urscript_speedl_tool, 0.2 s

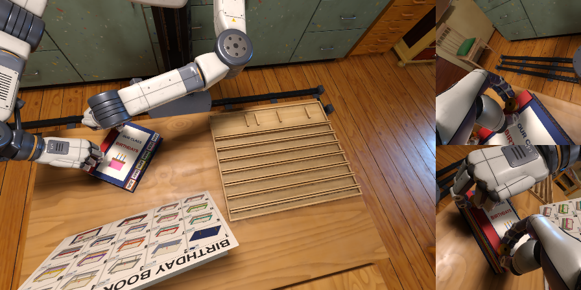R -331 585 198, 0 100 0, 99 0 16, 18, tips 14 30 124, 24 63 125, 6 62 125, -10 40 64, -21 39 58. L -287 587 310, 1 100 0, 87 -1 -50, 28, tips 15 -24 124, 24 -68 125, 7 -67 125, -10 -43 56, -22 -42 51. Base. Camera 656, 7 92 40, 100 -8 0

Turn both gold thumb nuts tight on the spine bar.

speedl(in_tool([-0.002, 0.001, 0.002, 0.01, 0.00, 1.46]), a=5) # right
rq_move(250) # right
set_thumb([-0.002, -0.007, 0.002]) # right
set_index([0.000, 0.000, 0.000]) # right
set_middle([0.000, 0.000, 0.000]) # right
set_ring([0.000, 0.000, -0.009]) # right
set_little([0.003, 0.000, -0.006]) # right
speedl(in_tool([-0.001, 0.000, -0.002, 0.00, 0.01, -1.73]), a=5) # left
rq_move(178) # left
set_thumb([0.000, 0.000, 0.000]) # left
set_index([0.000, 0.000, 0.000]) # left
set_middle([0.000, -0.006, 0.000]) # left
set_ring([0.000, 0.011, 0.014]) # left
set_little([-0.003, 0.001, 0.010]) # left
set_base([0.000, 0.000, 0.00])
